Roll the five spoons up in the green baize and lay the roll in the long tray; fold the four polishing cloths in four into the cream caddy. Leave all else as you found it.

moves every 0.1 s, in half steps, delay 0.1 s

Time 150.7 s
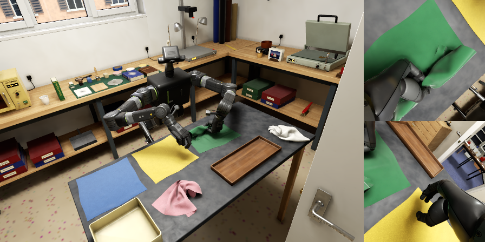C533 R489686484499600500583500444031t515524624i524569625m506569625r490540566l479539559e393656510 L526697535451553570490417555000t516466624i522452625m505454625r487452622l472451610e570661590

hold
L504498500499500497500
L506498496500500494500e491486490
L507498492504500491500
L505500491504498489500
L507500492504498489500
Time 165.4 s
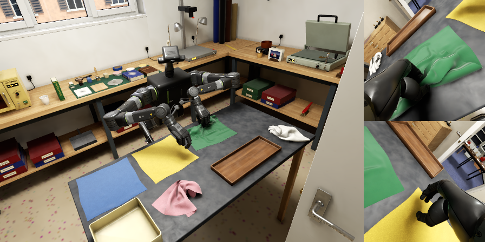C533 R489686484499600500583500444031t515524624i524569625m506569625r490540566l479539559e394656510 L519699546500600500446500584000t514460623i516445625m503446624r487442620l473449609e578646599

hold
hold
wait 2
L501498503t504475489i503517493
Lt503486494i504509496m501499499r500496501l498494501
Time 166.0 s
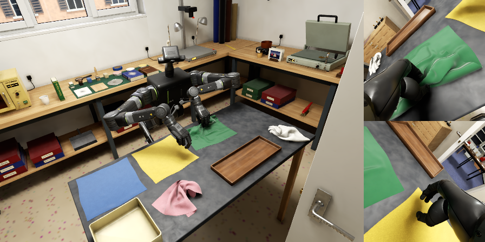C533 R489686484499600500583500444031t515524624i524569625m506569625r490540566l479539559e394656510 L519699546500600500446500584000t514460623i516445625m503445624r487442620l473449609e578646599

Lt501507500i504492500m500486501r500487501l498486502
Lt500522501i501483500m500481501r499483501l500476500
Lt500526502i501479500m500483501r500486500l500481500
Lt500521501i501482500m500488500r500491500l500486499
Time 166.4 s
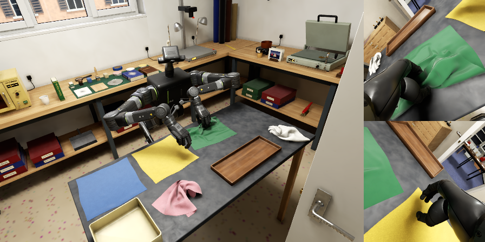C533 R489686484499600500583500444031t515524624i524569625m506569625r490540566l479539559e394656510 L519699546500600500446500584032t515476624i520431626m504428626r487426622l472428610e578646599

Lt500508500i501492500l501493499
Lt500501500
Ll501498499
hold
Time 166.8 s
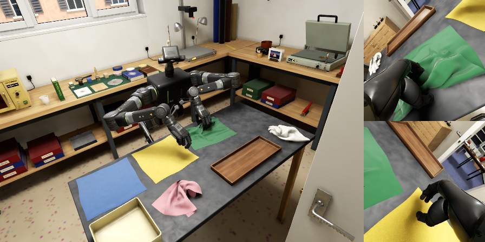C533 R489686484499600500583500444031t515524624i524569625m506569625r490540566l479539559e394656510 L519699546500600500446500584047t515484624i521423626m504423625r487422622l473421609e578646599

hold
hold
hold
L499496502
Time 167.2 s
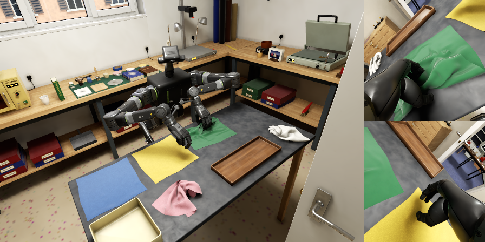C533 R489686484499600500583500444031t515524624i524569625m506569625r490540566l479539559e394656510 L519699546500600500446500584046t515484624i521423626m504423625r487422622l472420609e578646599

hold
hold
hold
L501496503
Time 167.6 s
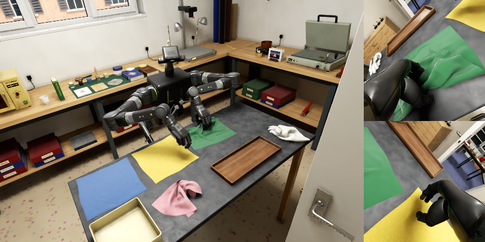C533 R489686484499600500583500444031t515524624i524569625m506569625r490540566l479539559e394656510 L519699546500600500446500584046t515484624i521423626m504423625r487422622l472420609e578646599

hold
hold
hold
hold
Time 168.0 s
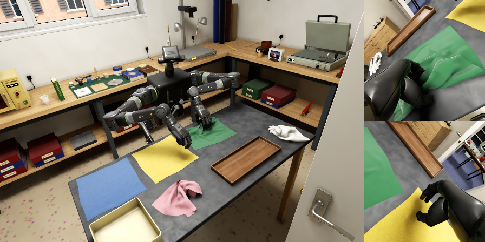C533 R489686484499600500583500444031t515524624i524569625m506569625r490540566l479539559e394656510 L519699546500600500446500584046t515484624i521423626m504423625r487422622l472420609e578646599

hold
Ri500501501
Rt500494501i500508502m500504501r500500503l500500501
Rt499482502i499521502m500515502r500498518l501496509
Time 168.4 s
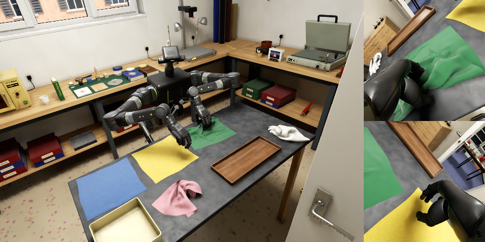C533 R489686484499600500583500444031t515524624i524570626m506569625r490540566l479539559e394656510 L519699546500600500446500584046t515484624i521423626m504423625r487422622l472420609e578646599

Rt500470500i498527500m499524502r497518546l500505533
Rt500470498i497525498m498528501r495553552l496534547
Ri498516497m498524498r496567536l491564534
Ri499509498r500551511l494555514
